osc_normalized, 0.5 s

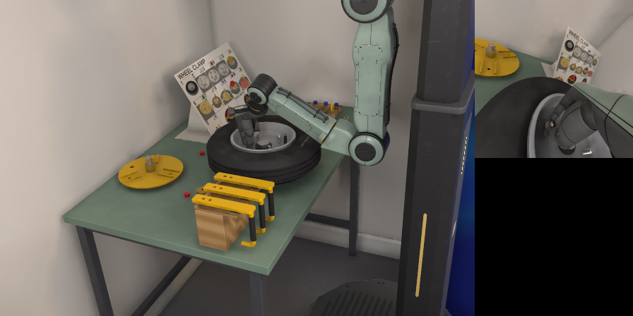R 481 -52 850, 0 0 -100, 73 -68 0, 7, tips 20 39 149, 21 76 150, 8 54 84, -14 51 74. Base. Camera -289 1327 1647, 45 -76 -47, -88 -47 -8

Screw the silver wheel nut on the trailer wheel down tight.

[0.000, 0.000, 0.000, 0.000, 0.000, 0.000, 1.00, -0.108, 0.052, -0.004, 0.104, -0.047, -0.004, 0.000, 0.000, 0.000, 0.000, 0.000, 0.000, 0.000, 0.000, 0.000]
